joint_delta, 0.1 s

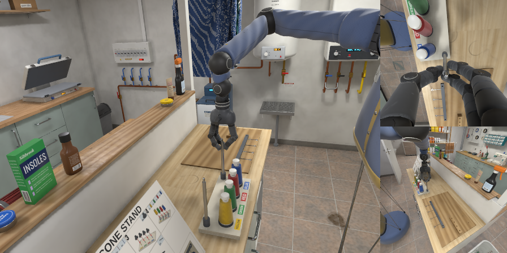R joints 99 45 -113 120 -73 -3 172, 634 -227 1056, -1 0 -100, 99 -14 -1, 0, tips 0 -10 177, 15 17 178, -15 4 175. Torso joints 890. Base. Camera 376 784 1600, 35 -85 -39, -94 -35 -7

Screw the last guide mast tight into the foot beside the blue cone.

R500498500499500500499503t500497500i500504500m500504500 B500500500
